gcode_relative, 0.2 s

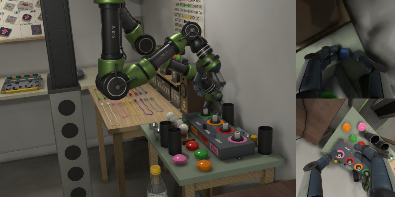R 408 -233 298, 0 0 -100, -70 71 0, 40, tips 0 -29 146, 12 28 147, -12 28 147. L 651 238 23, 13 20 -97, 84 -54 0, 36, tips 0 27 145, 12 -26 147, -12 -26 147. Base. Camera -149 -1471 713, 24 92 -30, 96 -27 -6

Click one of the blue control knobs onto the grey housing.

T1 G91 G1 X0.0 Y0.0 Z0.0 A0.0 B0.0 C0.0 S40.4
T2 G91 G1 X0.0 Y0.0 Z0.0 A0.0 B0.0 C0.0 S26.1
T2 M100 (thumb) 0.0 -2.1 0.0
T2 M100 (index) 0.0 2.9 -0.5
T2 M100 (middle) 0.0 2.9 -0.5
